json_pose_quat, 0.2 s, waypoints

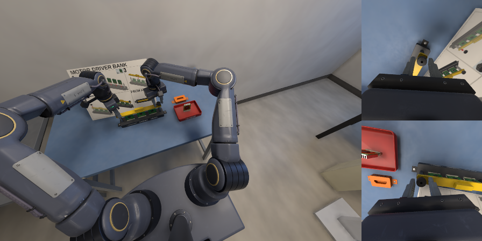R 544 -68 106, 0 0 -100, -22 97 0, 35. L 547 166 108, 0 0 -100, 94 34 0, 35. Base. Camera 41 -24 646, 52 -19 -83, -35 -94 0
{"right": {"position": [0.544, -0.068, 0.106], "rotation": [0.000, 0.112, -0.994, 0.000], "gripper": 0.035}, "left": {"position": [0.547, 0.166, 0.108], "rotation": [0.001, 0.573, 0.819, -0.001], "gripper": 0.035}, "base": [0.000, 0.000, 0.000]}

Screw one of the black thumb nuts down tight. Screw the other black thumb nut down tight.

{"right": {"position": [0.544, -0.068, 0.107], "rotation": [0.001, 0.110, -0.994, 0.000], "gripper": 0.021}, "left": {"gripper": 0.021}}
